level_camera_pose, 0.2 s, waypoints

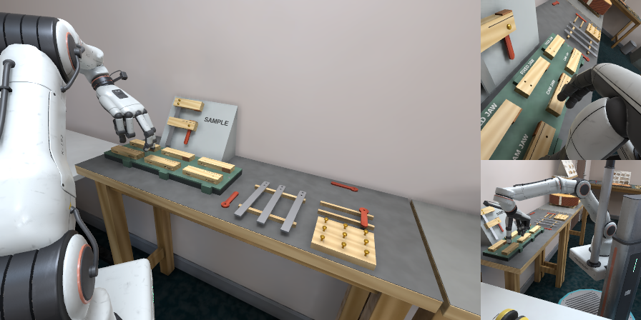R -352 307 769, 0 100 2, 90 0 -43, 105, tips 22 4 177, 33 132 178, 9 128 178, -14 57 93, -30 55 84. Base. Camera 392, 3 42 91, 100 -6 0
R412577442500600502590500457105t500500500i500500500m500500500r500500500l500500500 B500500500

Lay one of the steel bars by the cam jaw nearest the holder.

R422577437501600501590500456084t500512500i500488500m500488500l501500500
